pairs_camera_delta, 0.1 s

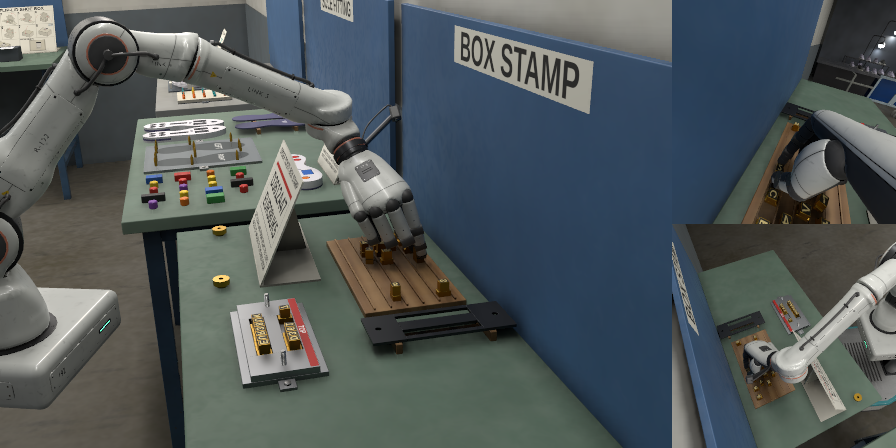R 145 39 1356, 43 83 36, 22 29 -93, 2, tips 21 49 177, 22 84 178, 9 62 105, -14 57 94, -30 56 84. Base. Camera 563, -4 -94 -35

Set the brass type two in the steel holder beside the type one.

position x=+0 y=+0 z=+0 grip=-2 thumb thumb_x=+1 thumb_y=+5 thumb_z=-2 index index_x=+1 index_y=-5 index_z=-2 middle middle_x=+0 middle_y=+0 middle_z=-2 ring ring_x=+0 ring_y=+0 ring_z=-2 little little_x=+0 little_y=+0 little_z=-1 | base forward=+0 left=+0 turn_left=+0.0
